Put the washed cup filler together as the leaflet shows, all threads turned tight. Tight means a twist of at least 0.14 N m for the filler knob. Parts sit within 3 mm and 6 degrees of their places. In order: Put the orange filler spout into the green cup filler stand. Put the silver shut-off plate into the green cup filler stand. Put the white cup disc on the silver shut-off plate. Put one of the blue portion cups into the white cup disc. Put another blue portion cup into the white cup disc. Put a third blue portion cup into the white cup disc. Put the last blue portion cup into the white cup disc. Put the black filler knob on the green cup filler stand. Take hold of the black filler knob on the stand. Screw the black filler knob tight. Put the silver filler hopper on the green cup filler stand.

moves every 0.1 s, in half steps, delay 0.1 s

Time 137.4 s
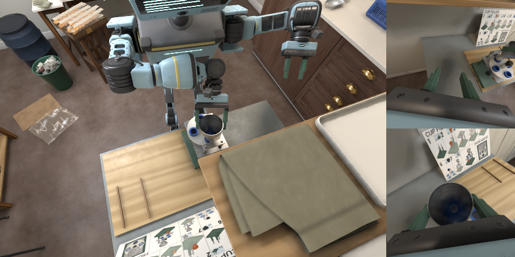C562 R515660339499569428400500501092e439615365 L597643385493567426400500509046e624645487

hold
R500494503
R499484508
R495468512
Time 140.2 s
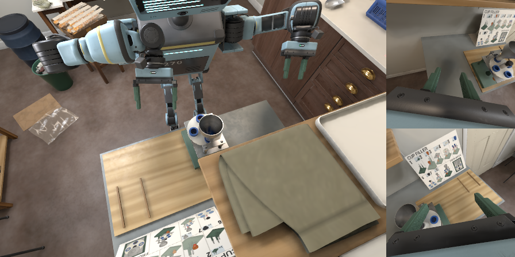C562 R467634343499571429400500501110e391604373 L597643385493567426400500509046e624645487

done
